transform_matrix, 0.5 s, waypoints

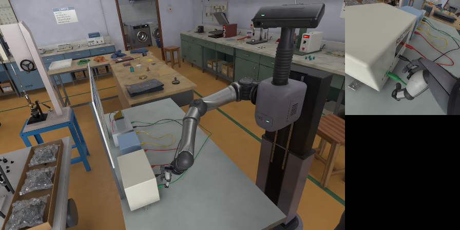R 632 -116 867, 52 7 -85, -21 -96 -20, 19, tips 12 17 91, 14 61 92, 6 37 55, -8 35 50. Base. Camera 872 524 1606, -40 -77 -49, -86 51 -10
matrix: 0.829 -0.207 0.519 0.632 -0.280 -0.958 0.066 -0.116 0.484 -0.200 -0.852 0.867; gripper: 0.019; thumb: 0.012 0.017 0.091; index: 0.014 0.061 0.092; middle: 0.006 0.037 0.055; ring: -0.008 0.035 0.050
base: 0.000 0.000 0.000

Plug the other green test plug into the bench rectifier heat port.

matrix: 0.829 -0.206 0.520 0.543 -0.281 -0.957 0.068 -0.104 0.484 -0.202 -0.851 0.926; gripper: 0.026; thumb: 0.012 0.012 0.091; index: 0.013 0.066 0.091; middle: 0.006 0.036 0.062; ring: -0.008 0.034 0.055
